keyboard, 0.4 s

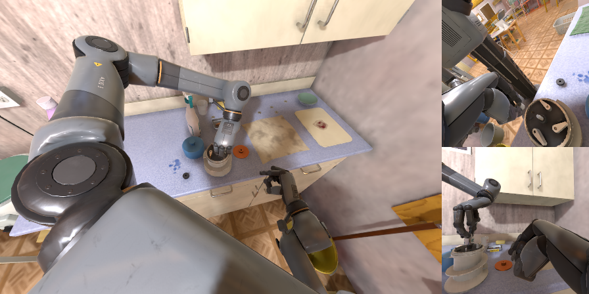R 162 504 242, -56 55 62, 30 -57 77, 0, tips 24 44 80, 23 47 124, 6 44 75, -13 40 67. L 3 472 324, -1 100 0, 29 0 96, 4, tips 17 -36 123, 24 -57 125, 6 -55 125, -14 -43 56. Base. Head 30 54. Camera 645, 0 81 59, 100 0 0

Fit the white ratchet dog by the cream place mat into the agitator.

L> f3 s5 q3 x4
